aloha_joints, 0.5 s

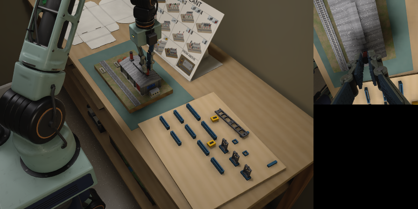R joints -26 36 4 101 -3 43 -58, 471 243 136, 0 1 -100, 100 -2 0, 11. Torso joints 424. Base. Camera 22 -524 871, 37 58 -73, 83 -55 -2
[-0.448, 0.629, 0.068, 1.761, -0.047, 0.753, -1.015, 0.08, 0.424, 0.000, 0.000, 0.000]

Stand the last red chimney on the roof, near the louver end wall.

[-0.449, 0.641, 0.068, 1.765, -0.049, 0.738, -1.013, 0.00, 0.424, 0.000, 0.000, 0.000]
